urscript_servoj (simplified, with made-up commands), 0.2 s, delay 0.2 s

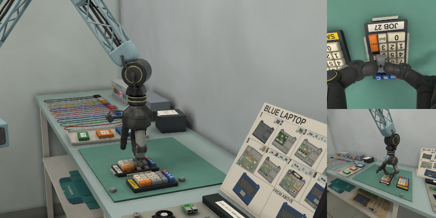R joints 30 30 -10 116 8 36 -115, 516 -356 58, -1 1 -100, 35 94 0, 8, tips 0 -18 159, 30 110 168, 0 13 161, -30 110 168. Torso joints 438. Camera -206 -1581 561, 54 81 -24, 83 -56 -1
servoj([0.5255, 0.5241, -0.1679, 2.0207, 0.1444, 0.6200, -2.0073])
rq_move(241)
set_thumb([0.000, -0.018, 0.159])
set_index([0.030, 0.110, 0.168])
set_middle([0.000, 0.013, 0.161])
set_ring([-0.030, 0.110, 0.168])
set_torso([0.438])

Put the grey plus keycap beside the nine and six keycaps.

servoj([0.5468, 0.5414, -0.1619, 2.0148, 0.1470, 0.6058, -2.1563])
rq_move(255)
set_thumb([0.000, -0.015, 0.157])
set_middle([0.000, 0.009, 0.159])
